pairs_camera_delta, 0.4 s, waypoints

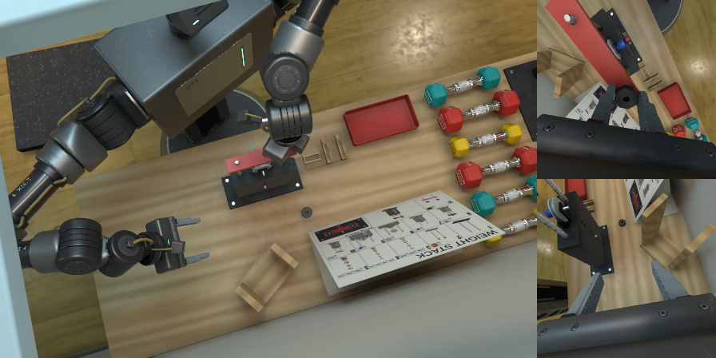R -162 138 1016, 61 -4 79, 28 94 -17, 72. L 35 -70 968, 0 18 98, 50 -85 16, 33. Base. Camera 1311, 0 -18 -98

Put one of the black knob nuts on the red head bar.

R: position x=+1 y=+0 z=+0 | L: position x=+2 y=+1 z=+1 rotation rx=-0.1 ry=+4.2 rz=+22.2 grip=+11 | base forward=+0 left=+0 turn_left=+0.0
